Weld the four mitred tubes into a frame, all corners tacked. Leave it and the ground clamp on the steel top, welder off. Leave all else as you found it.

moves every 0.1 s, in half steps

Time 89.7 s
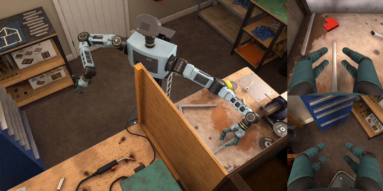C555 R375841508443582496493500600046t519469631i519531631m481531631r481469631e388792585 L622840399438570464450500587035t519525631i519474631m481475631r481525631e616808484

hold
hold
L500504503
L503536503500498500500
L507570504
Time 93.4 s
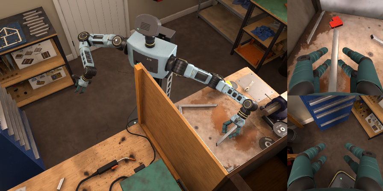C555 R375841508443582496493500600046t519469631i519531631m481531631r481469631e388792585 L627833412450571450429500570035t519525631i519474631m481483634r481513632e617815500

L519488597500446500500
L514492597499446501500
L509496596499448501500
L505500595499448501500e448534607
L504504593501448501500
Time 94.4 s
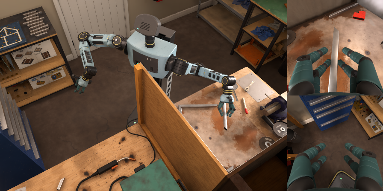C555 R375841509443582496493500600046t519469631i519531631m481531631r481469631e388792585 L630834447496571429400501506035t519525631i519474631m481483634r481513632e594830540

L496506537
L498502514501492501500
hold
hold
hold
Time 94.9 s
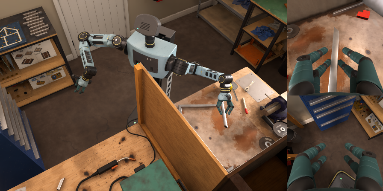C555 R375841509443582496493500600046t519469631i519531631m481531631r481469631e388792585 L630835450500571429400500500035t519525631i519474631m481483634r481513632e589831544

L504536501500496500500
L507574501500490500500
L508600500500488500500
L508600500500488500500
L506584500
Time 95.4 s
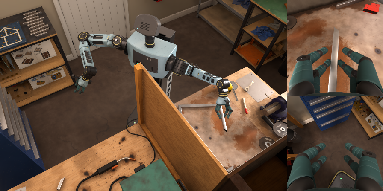C555 R375841509443582496493500600046t519469631i519531631m481531631r481469631e388792585 L631849450504571429400500494035t519525631i519474631m481483634r481513632e583834544

L503564503
L500544503
L499530501
L499518501
hold
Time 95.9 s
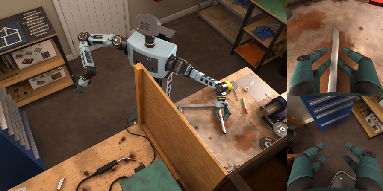C555 R375841509443582496493500600046t519469631i519531631m481531631r481469631e388792585 L631857450505571430400500493035t519525631i519474631m481483634r481513632e579837544

hold
L501500501
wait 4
L503502500
L504502498
hold
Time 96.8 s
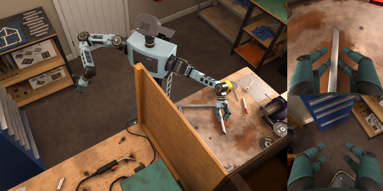C555 R375841509443582496493500600046t519469631i519531631m481531631r481469631e388792585 L631858450505571430400500493035t519525631i519474631m481483634r481513632e579837543

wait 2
L500500500
L497500500
L494500500500498500500
L492500500
hold
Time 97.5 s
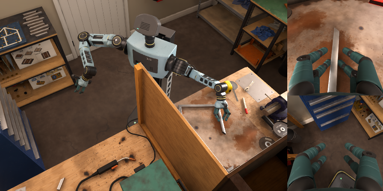C555 R375841509443582496493500600046t519469631i519531631m481531631r481469631e388792585 L631858450506571430400500492035t519525631i519474631m481483634r481513632e578837544

L493500502
hold
hold
L500500500
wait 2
L501502499m500506498r500499499
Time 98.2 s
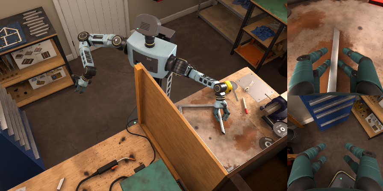C555 R375841509443582496493500600046t519469631i519531631m481531631r481469631e388792585 L630858450506571430400500492035t519525631i519474631m481483634r481513632e577837544

Lm500499500r500500499
Lt500502500i500498500m500498500r500502500
Lt500505500i500495500m500495500r500503500
Lt500503500i500497500m500495500
L501498501t500498500i500502500
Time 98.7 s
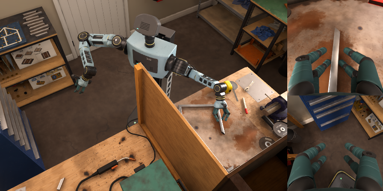C555 R375841509443582496493500600046t519469631i519531631m481531631r481469631e388792585 L630858450506571430400500492041t519529631i519471631m481481634r481517633e578837544

L501476501t500497500m500496500
L502450504
L500418511t500499500m500492498r500509499
L498402517m500495498r500508499
L498420517m500498498r500506499
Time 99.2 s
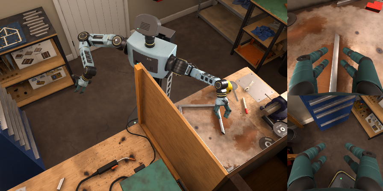C555 R375841509443582496493500600046t519469631i519531631m481531631r481469631e388792585 L630850451506571430400500492035t519526631i519475631m481474633r481522632e581835545

L499452510499500501500
hold
Lm500501500
hold
hold
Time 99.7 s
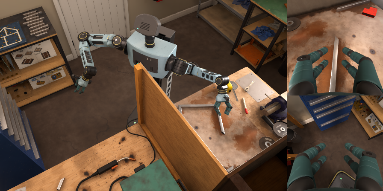C555 R375841509443582496493500600046t519469631i519531631m481531631r481469631e388792585 L629842452506571429400500492034t519525631i519475631m481474632r481525632e583833546

L517496461500508500500t500511500i500488500m500489500r500511500
L530492421500514500500t500513500i500487500m500488500r500513500
L538490385500520500500
L537492368500522500500
L530492362500524500500
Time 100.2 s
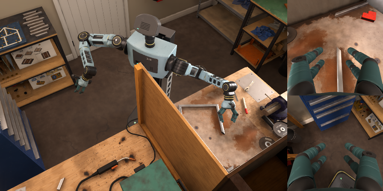C555 R375841509443582496493500600046t519469631i519531631m481531631r481469631e388792585 L635841435497571429400499503059t519538631i519463631m481463632r481537632e595832535

L520492361499522499500
L510494359500522497500
L502496360500520497500
L493498360500520497500
L488500360499520499500
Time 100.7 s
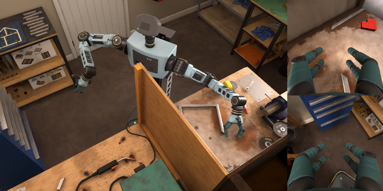C555 R375841508443582496493500600046t519469631i519531631m481531631r481469631e388792585 L636840408487571431402499518060t519538631i519462631m481463632r481538631e609827512

L479502361499518499500
L474504364499518499500
L464506366499518499500e513452389
L458508369499518499500e504446389
L451508370499518499500
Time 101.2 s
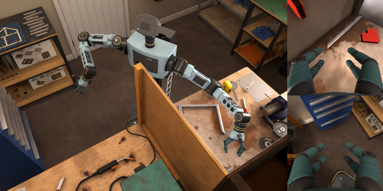C555 R375841508443582496493500600046t519469631i519531631m481531631r481469631e388792585 L629842381478571433405499531060t519538631i519462631m481463632r481538631e613818490

L447508375499516499500
L446508382499516499500
L446508390499514499500
L461502418497510497500e467446412
L483496451
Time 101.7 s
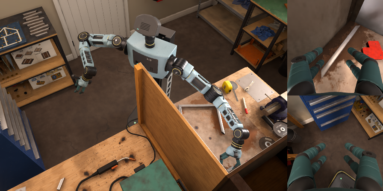C555 R375841508443582496493500600046t519469631i519531631m481531631r481469631e388792585 L619845359471571436408499540060t519538631i519462631m481463632r481538631e608807467

hold
hold
hold
L499498501
hold
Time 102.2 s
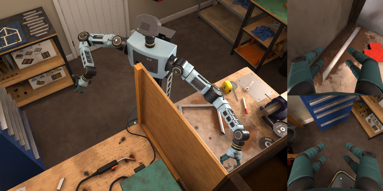C555 R375841508443582496493500600046t519469631i519531631m481531631r481469631e388792585 L619844358472571435408500540060t519538631i519462631m481463632r481538631e606804465

hold
L497516503
L496544504
L495560506
L496558504
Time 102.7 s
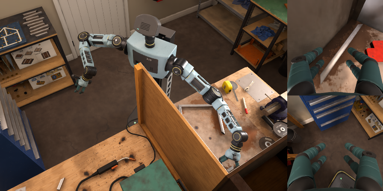C555 R375841508443582496493500600046t519469631i519531631m481531631r481469631e388792585 L618850358471571435408500540060t519538631i519462631m481463632r481538631e605806464

L497548503
L499540504
L499530504
hold
hold
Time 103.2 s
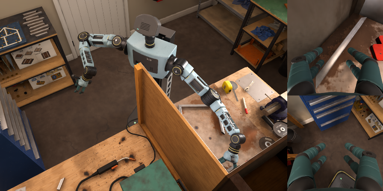C555 R375841508443582496493500600046t519469631i519531631m481531631r481469631e388792585 L618857358472571435408500540060t519538631i519462631m481463632r481538631e603809463

hold
L499498501
hold
hold
L499498504
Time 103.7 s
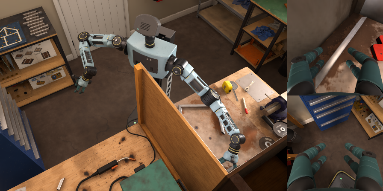C555 R375841508443582496493500600046t519469631i519531631m481531631r481469631e388792585 L618857358472571435408500540060t519538631i519462631m481463632r481538631e603809463

L491498516
L481498529
L473498541
L469498548
L468498549
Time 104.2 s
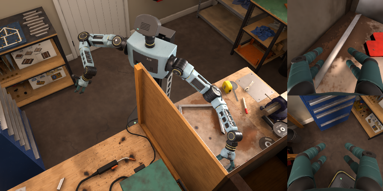C555 R375841508443582496493500600046t519469631i519531631m481531631r481469631e388792585 L614858363472571435408500540060t519538631i519462631m481462632r481538631e608812471

L468498549m500500499
L468498549e525512556
L469498548
L469498548
L469498545
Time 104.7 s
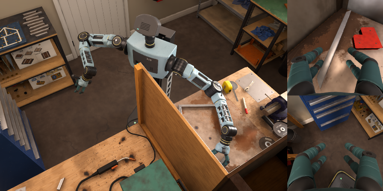C555 R375841508443582496493500600046t519469631i519531631m481531631r481469631e388792585 L608858372472571435408501540060t519538631i519462631m481461631r481538631e612815483

L477498533
L487498520m500501500
hold
hold
hold
hold
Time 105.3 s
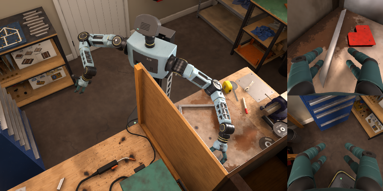C555 R375841508443582496493500600046t519469631i519531631m481531631r481469631e388792585 L606858375472571435408500540060t519538631i519462631m481462631r481538631e613816487

hold
L499496504
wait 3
L500460489500502500500t500494500i500506500m500506501r500494500
L496426472500508500500t500488500i500512500m500512501r500488500
L481406444500518500500t500488500i500512500m500512500
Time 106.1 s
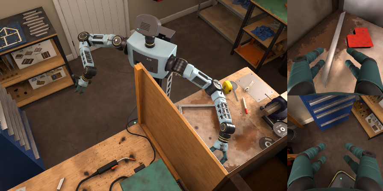C555 R375841508443582496493500600046t519469631i519531631m481531631r481469631e388792585 L606853374471571436409500541050t519533631i519466631m481466631r481534632e614815486

L466412425500528500500t500496499i500507499m500507499r500493499
L456436421500530500500t500486496i500521494m500521494r500479494
L459456429500528500500t500495499i500507499m500507499r500493498e472426409
L468472440499524499500t500489498i500515496m500515496r500484496
L477478449497520500500t500505502i500492502m500492502r500508502
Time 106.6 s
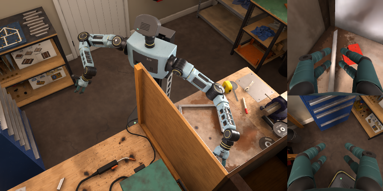C555 R375841508443582496493500600046t519469631i519531631m481531631r481469631e388792585 L597842360459571443418499557020t519519629i519483629m481483629r481517629e610802468

L484482464497514500500
Li500490503
hold
hold
hold
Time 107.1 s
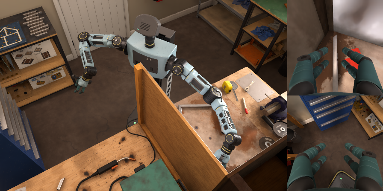C555 R375841508443582496493500600046t519469631i519531631m481531631r481469631e388792585 L596840355456571445422500562033t519525631i519475631m481475631r481525631e604801461

hold
L499536501
L500570500
L500586500
L501576501
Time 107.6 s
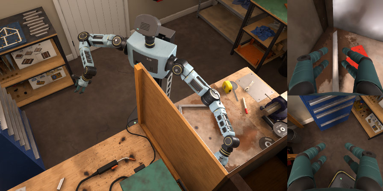C555 R375841508443582496493500600046t519469631i519531631m481531631r481469631e388792585 L596850355456570445422500562033t519525631i519475631m481475631r481525631e602805460

L500560503
L500548503
L499532504
hold
hold
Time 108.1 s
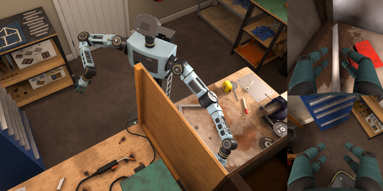C555 R375841508443582496493500600046t519469631i519531631m481531631r481469631e388792585 L596858355456570445422500562033t519525631i519475631m481475631r481525631e598808458

hold
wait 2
Lm500508501r500492501
hold
Lm500508501r500492501
Lm500509500r500491500
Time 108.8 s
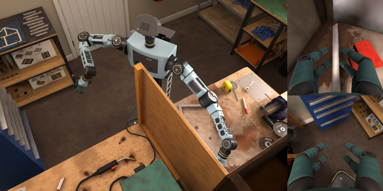C555 R375841508443582496493500600046t519469631i519531631m481531631r481469631e388792585 L596858355456571445422500562033t519525631i519475631m481482632r481518632e598808458

Lr500490499
Lm500506499r500489498
Lm500510498r500488497
Lm500514496r500486496
Lm500515495r500485494
Lm500515494r500484494
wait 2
L499456507
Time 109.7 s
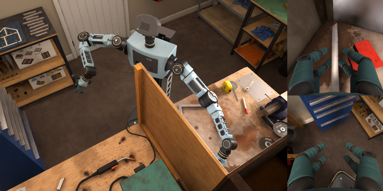C555 R375841508443582496493500600046t519469631i519531631m481531631r481469631e388792585 L596858355456571445422500562033t519525631i519475631m481485633r481515633e598808458

L499416516e549458529
L494402533e570446551
L485414552500500500500e573448562
L474434566e562474568
L466438581e551508580
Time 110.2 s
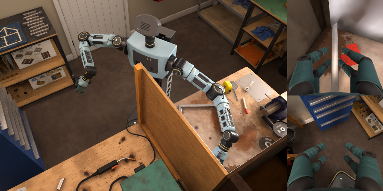C555 R375841508443582496493500600046t519469631i519531631m481531631r481469631e388792585 L594843362456571445421500562033t519525631i519475631m481484633r481515633e610801467

L467436600e542540596
L480442596
L496456570
hold
hold
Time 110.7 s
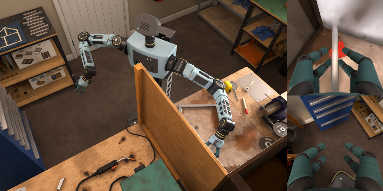C555 R375841509443582496493500600046t519469631i519531631m481531631r481469631e388792585 L590835375456571444422500562033t519525631i519475631m481484633r481515633e615807481

hold
hold
hold
hold
hold
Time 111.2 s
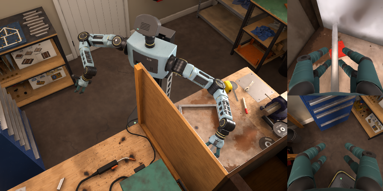C555 R375841508443582496493500600046t519469631i519531631m481531631r481469631e388792585 L590835375456571445422500562033t519525631i519475631m481484633r481515633e615807482

L499496504
hold
hold
hold
Le494512497
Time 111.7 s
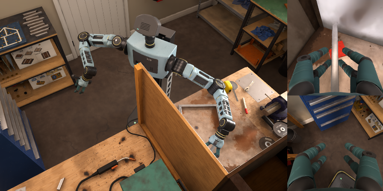C555 R375841508443582496493500600046t519469631i519531631m481531631r481469631e388792585 L590835375456571445422500562033t519525631i519475631m481484633r481515633e615808482

Le483534492
Le470554488
Le457566482
Le448568477
Le441568473
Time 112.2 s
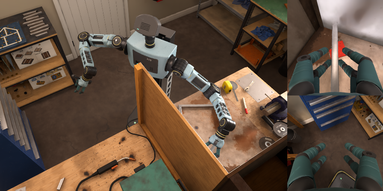C555 R375841508443582496493500600046t519469631i519531631m481531631r481469631e388792585 L590835375456571445422500562033t519525631i519475631m481484633r481515633e610817480

Le434564469
Le437554468
hold
hold
hold
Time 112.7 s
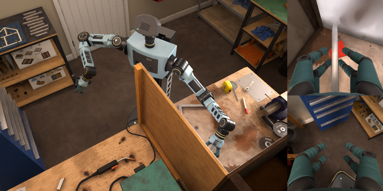C555 R375841508443582496493500600046t519469631i519531631m481531631r481469631e388792585 L590835375456571445422500562033t519525631i519475631m481484633r481515633e600826475

hold
hold
hold
B501499502
B503495508
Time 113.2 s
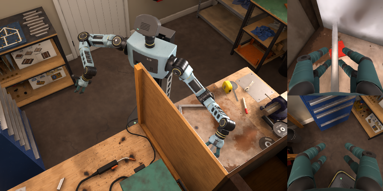C555 R375841508443582496493500600046t519469631i519531631m481531631r481469631e388792585 L591835376456571444421500562033t519525631i519475631m481484633r481515633e600826475

B507489518
B511484528
B516479537
B520474545
B523469554
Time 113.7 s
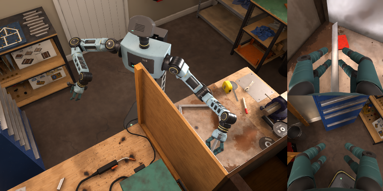C555 R370841492444582490482500598046t519469631i519531631m481531631r481469631e374792570 L598835384462571440415500553033t519525631i519475631m481484633r481515633e596826483

B526465561
B529461567
B532458572
B534456578
B536455581
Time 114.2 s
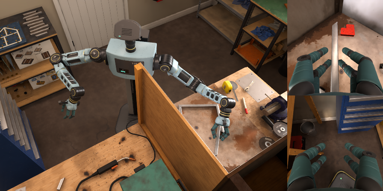C555 R363841449449582475456500590046t519469631i519531631m481531631r481469631e349792530 L613835408480571432404500528033t519525631i519475631m481484633r481515633e585826501

B537454583
B538453584
B538452585
B537453584
B536454582
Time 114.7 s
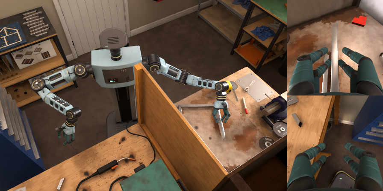C555 R370841402459582461431500572046t519469631i519531631m481531631r481469631e332792475 L620835438502571429400500497033t519525631i519475631m481484633r481515633e567826519

B534456578
B532458574
B530462568
B527465562
B524469555
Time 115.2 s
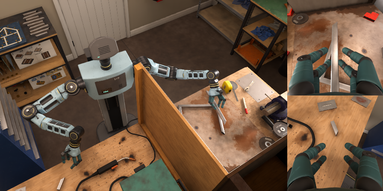C555 R387841366470582452415500553046t519469631i519531631m481531631r481469631e332792426 L620835463519571432404500473033t519525631i519475631m481484633r481515633e547826528

B520473548
B516477539
B512482529
B508488520
B504494510
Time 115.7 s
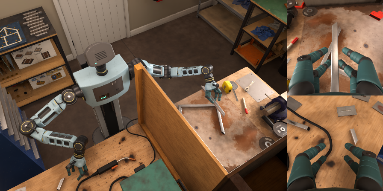C555 R397841351476582449409500542046t519469631i519531631m481531631r481469631e336792401 L618835474527571435408500462033t519525631i519475631m481484633r481515633e536827531

hold
hold
hold
hold
hold
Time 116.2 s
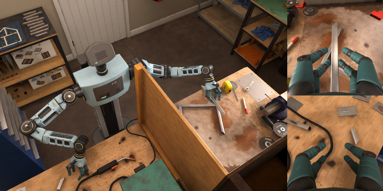C555 R397841352476582448409500542046t519469631i519531631m481531631r481469631e337792401 L618835475527571435408500462033t519525631i519475631m481484633r481515633e536826531

L511492461500484500500
L525490425501468499500
L531486395501454499500
L528484384501448499500
L517484385499446499500
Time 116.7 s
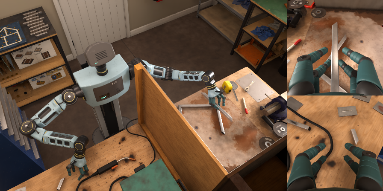C555 R397841351476582448409500542046t519469631i519531631m481531631r481469631e337792400 L623834460541572444419500441033t519525631i519475631m481484633r481514633e539825526

L507484389499444499500
L494486394499444499500
L483488400499446499500
L471492408500446497500
L459494415498446496500
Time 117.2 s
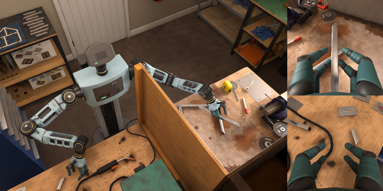C555 R397841351476582448409500542046t519469631i519531631m481531631r481469631e337792401 L622833440559572462446501416033t519525631i519475631m481484633r481514633e542825512

L446498423498446496500
L436500430497446497500
L424502438499446499500
L414504445499446499500
L402506453500446500500
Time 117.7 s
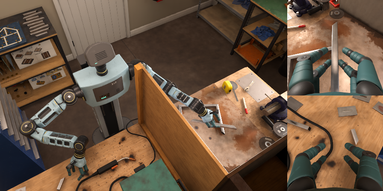C555 R397841351476582448409500542046t519469631i519531631m481531631r481469631e337792401 L611834428569571483476501403033t519525631i519475631m481484633r481514633e538829497

L399508461500448500500e466510428
L423506475500462500500
L454502488
L481500496500490500500
hold
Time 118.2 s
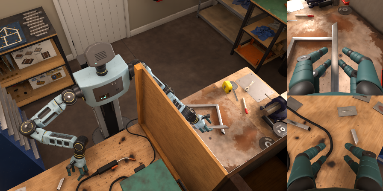C555 R397841351476582448409500542046t519469631i519531631m481531631r481469631e336792401 L598835423571570500500500400033t519525631i519475631m481484633r481514633e533830487

hold
hold
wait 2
L499500504
L502500504
hold
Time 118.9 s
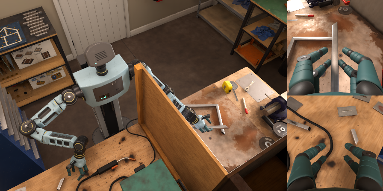C555 R397841351476582448409500542046t519469631i519531631m481531631r481469631e336792401 L598835423571571500500500400033t519525631i519475631m481484633r481514633e533830487

hold
hold
hold
L500536497
L500572492500502500500
L500600489
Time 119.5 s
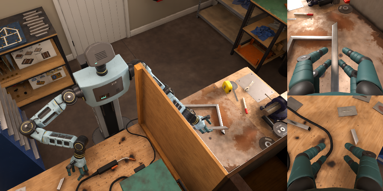C555 R397841351476582448409500542046t519469631i519531631m481531631r481469631e336792401 L599839423571571500500500400033t519525631i519475631m481484633r481514633e532831487

L500600489
L498582493
L497562497e492512509
L499544501e496506510
L499530501
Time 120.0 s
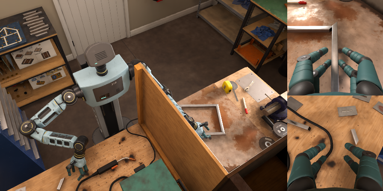C555 R397841351476582448409500542046t519469631i519531631m481531631r481469631e336792401 L599856421571570500499501400033t519525631i519475631m481484633r481514633e529835489

L500516503
hold
hold
L497500503
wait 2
L499500504
